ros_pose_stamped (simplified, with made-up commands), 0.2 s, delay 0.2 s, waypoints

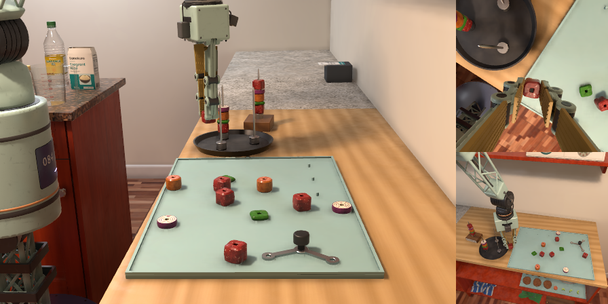R 613 -146 1023, 1 0 -100, 44 -90 1, 29. Base. Camera 745 -1412 1308, -7 95 -30, 100 6 -3
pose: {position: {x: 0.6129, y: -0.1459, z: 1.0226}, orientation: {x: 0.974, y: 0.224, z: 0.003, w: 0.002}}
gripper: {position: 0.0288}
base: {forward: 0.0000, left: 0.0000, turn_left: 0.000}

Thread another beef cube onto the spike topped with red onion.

pose: {position: {x: 0.6207, y: -0.0743, z: 1.0929}, orientation: {x: 0.992, y: 0.122, z: 0.000, w: 0.002}}
gripper: {position: 0.0265}
base: {forward: -0.0006, left: -0.0001, turn_left: 0.000}
